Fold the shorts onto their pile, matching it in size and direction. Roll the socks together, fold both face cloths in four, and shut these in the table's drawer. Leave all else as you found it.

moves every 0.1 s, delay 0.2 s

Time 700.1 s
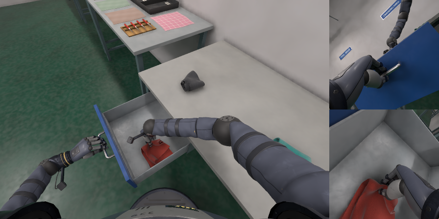C555 R480693331518594471450534580005t513530625i522549625m503550627r487548622l472549610e552602302 L430668314565564541446577466000t515460624i522448624m504448625r487445621l473444609e395615223 E500554

R499500502t503512496i499501500m501504498r499509501l498508501
R498500503500500500500t502496499i500517502m500518499r499522501l498520501
R498500504t501487499i500525501m501521499r500524501l500526500e496504497
R497499504t502485500i499524499m501522499r501515499l502520499e496505495
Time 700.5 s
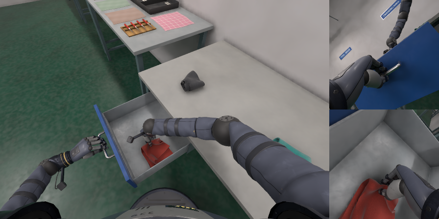C555 R480693331518594471450534579006t514530625i522549625m503551627r487550622l472551610e552602302 L430668314565564541446577466000t515459624i523448624m504448624r487445621l473444609e395615223 E500554

R496498504t501487500i499516498m501512499r501510499e495504496
R497498505t500495500i499506499l501505499e495503497 Lm500501500
R498497504500500500500t499500500i500502499e497503497
R499496502t500502500e499503497
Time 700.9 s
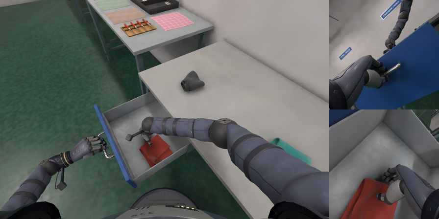C555 R478693333518594471450534579045t515516624i521576626m504576625r487573622l472577610e550603301 L430668314565564541446577466000t515459624i523448624m504448624r487445621l473444609e395615223 E500554

R499495500e501503498
R500492500t500501500i500499500e503503498
R500487500e506502499
R501482499
